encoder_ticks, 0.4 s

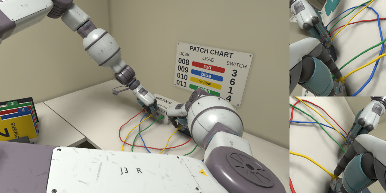R joints 85 18 -84 72 100 -45 -75, 782 156 72, 37 18 -91, -32 95 6, 2, tips 21 41 153, 24 71 155, 9 56 78. L joints -49 136 18 96 54 14 12, 735 325 70, 40 7 -91, -31 95 -6, 1, tips 21 -43 153, 25 -73 155, 9 -56 79. Torso joints 530. Base. Camera 246 -437 611, 45 78 -44, 87 -50 1
3018,2252,1091,2871,3188,1538,1197,2,21,41,153,24,71,155,9,56,78,1494,3599,2252,3145,2663,2207,2186,1,21,-43,153,25,-73,155,9,-56,79,530,0,0,2048

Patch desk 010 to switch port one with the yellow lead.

3012,2243,1094,2853,3189,1538,1182,0,23,49,151,25,63,152,9,56,78,1475,3598,2264,3129,2671,2210,2175,0,23,-51,151,25,-66,152,9,-56,79,529,0,0,2048
